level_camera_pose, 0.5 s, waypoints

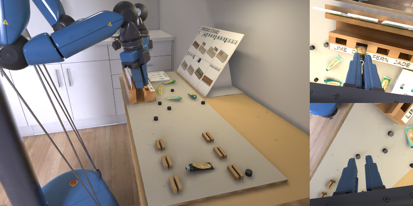R -53 246 680, 16 99 6, 52 -14 84, 19. L -59 251 901, 4 99 -17, -22 17 96, 8. Base. Camera 387, -1 43 90, 100 3 0
R487561420516599506552486584019 L485563475504599483478517596008 B500500500

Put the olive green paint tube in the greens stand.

L486567472501600499478501598000
